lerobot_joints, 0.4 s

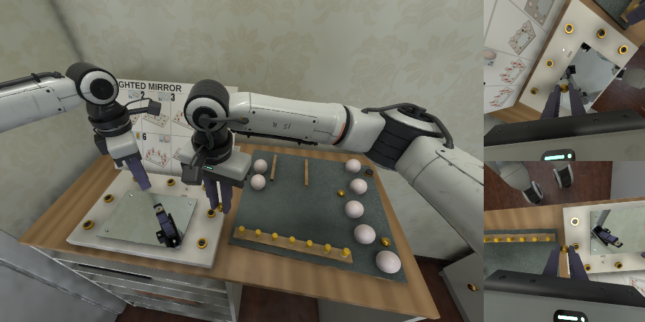R joints 80 15 -79 96 -98 100 -68, 425 -18 933, 0 0 -100, 55 84 0, 21. L joints 94 31 -95 80 94 -87 159, 536 172 936, 0 0 -100, -94 -35 0, 20. Torso joints 368. Base. Head -11 44. Camera 151 -16 1341, 70 -14 -70, -19 -98 0
{"right_j1.pos": 80.3, "right_j2.pos": 15.5, "right_j3.pos": -78.8, "right_j4.pos": 96.1, "right_j5.pos": -98.3, "right_j6.pos": 99.5, "right_j7.pos": -67.7, "right_grip.pos": 16, "left_j1.pos": 93.6, "left_j2.pos": 31.3, "left_j3.pos": -95.3, "left_j4.pos": 80.5, "left_j5.pos": 93.8, "left_j6.pos": -87.1, "left_j7.pos": 159.2, "left_grip.pos": 16, "t1.pos": 368.2, "forward.pos": 0.0, "left.pos": 0.0, "turn_left.pos": 0.0, "pan.pos": -10.9, "tilt.pos": 44.1}

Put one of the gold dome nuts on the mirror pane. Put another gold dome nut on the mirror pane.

{"right_j1.pos": 81.7, "right_j2.pos": 1.5, "right_j3.pos": -80.9, "right_j4.pos": 87.6, "right_j5.pos": -98.5, "right_j6.pos": 98.2, "right_j7.pos": -78.9, "right_grip.pos": 0, "left_j1.pos": 92.7, "left_j2.pos": 35.0, "left_j3.pos": -95.3, "left_j4.pos": 76.2, "left_j5.pos": 93.2, "left_j6.pos": -87.0, "left_j7.pos": 160.4, "left_grip.pos": 0, "t1.pos": 369.7, "forward.pos": 0.0, "left.pos": 0.1, "turn_left.pos": 0.0, "pan.pos": -10.9, "tilt.pos": 44.1}
